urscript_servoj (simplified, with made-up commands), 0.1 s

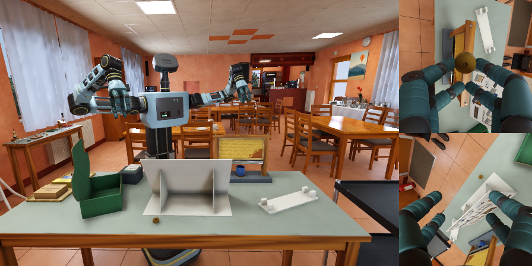R joints 122 85 -82 116 -84 102 32, 423 -375 488, 44 -1 -90, -90 1 -44, 63, tips 19 -40 131, 19 39 131, -19 39 131, -19 -39 131. L joints 122 85 -82 115 -83 102 0, 424 382 489, 44 0 -90, 77 -51 38, 22, tips 18 19 131, 19 -20 130, -19 -8 127, -19 7 127. Torso joints 809. Base. Camera 1270 -573 590, -80 56 -24, 58 82 -2
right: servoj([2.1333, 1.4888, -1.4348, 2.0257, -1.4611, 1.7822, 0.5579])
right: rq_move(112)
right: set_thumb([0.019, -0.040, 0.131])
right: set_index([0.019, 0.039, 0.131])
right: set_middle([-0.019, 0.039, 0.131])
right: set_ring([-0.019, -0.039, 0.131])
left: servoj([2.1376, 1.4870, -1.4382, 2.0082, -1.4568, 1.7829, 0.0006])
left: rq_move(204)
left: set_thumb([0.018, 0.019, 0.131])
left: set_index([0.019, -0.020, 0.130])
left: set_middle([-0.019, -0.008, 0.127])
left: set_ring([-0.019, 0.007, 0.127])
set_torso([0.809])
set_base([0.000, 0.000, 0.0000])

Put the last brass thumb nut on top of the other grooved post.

right: servoj([2.1331, 1.4945, -1.4349, 2.0255, -1.4613, 1.7803, 0.5528])
right: set_thumb([0.019, -0.039, 0.131])
right: set_index([0.019, 0.040, 0.131])
right: set_middle([-0.019, 0.040, 0.131])
right: set_ring([-0.019, -0.040, 0.131])
left: servoj([2.1388, 1.4832, -1.4372, 2.0109, -1.4568, 1.7852, 0.0063])
left: rq_move(238)
left: set_thumb([0.018, 0.011, 0.128])
left: set_index([0.019, -0.007, 0.126])
left: set_ring([-0.019, 0.007, 0.126])
set_base([0.007, 0.028, 0.0868])
